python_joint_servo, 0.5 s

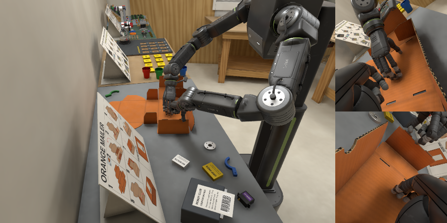R joints 53 22 -87 71 88 -40 -48, 484 3 814, 1 1 -100, 9 100 1, 81, tips 13 -10 103, 18 89 104, 3 90 106, -11 90 102, -24 88 86. L joints 31 53 -58 100 82 -40 -41, 450 160 873, 5 -11 -99, -39 91 -12, 27, tips 14 -13 90, 13 -68 92, 5 -37 62, -8 -34 56, -18 -33 50. Torso joints 820. Base. Camera 496 976 1463, 1 -82 -57, -100 -1 -1
right.servo_j([0.932, 0.376, -1.520, 1.239, 1.545, -0.692, -0.845])
right.gripper.move(0.081)
right.move_thumb(0.013, -0.010, 0.103)
right.move_index(0.018, 0.089, 0.104)
right.move_middle(0.003, 0.090, 0.106)
right.move_ring(-0.011, 0.090, 0.102)
right.move_little(-0.024, 0.088, 0.086)
left.servo_j([0.541, 0.927, -1.010, 1.751, 1.437, -0.702, -0.709])
left.gripper.move(0.027)
left.move_thumb(0.014, -0.013, 0.090)
left.move_index(0.013, -0.068, 0.092)
left.move_middle(0.005, -0.037, 0.062)
left.move_ring(-0.008, -0.034, 0.056)
left.move_little(-0.018, -0.033, 0.050)
torso.move(0.820)
base.move(0.000, 0.000, 0.000)

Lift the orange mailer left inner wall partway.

right.servo_j([0.937, 0.338, -1.542, 1.187, 1.529, -0.715, -0.830])
right.move_thumb(0.013, -0.011, 0.103)
right.move_middle(0.003, 0.100, 0.105)
right.move_ring(-0.010, 0.090, 0.102)
right.move_little(-0.023, 0.088, 0.086)
left.servo_j([0.566, 0.951, -0.995, 1.816, 1.411, -0.737, -0.630])
left.gripper.move(0.029)
left.move_thumb(0.013, -0.011, 0.090)
left.move_middle(0.006, -0.037, 0.062)
torso.move(0.819)
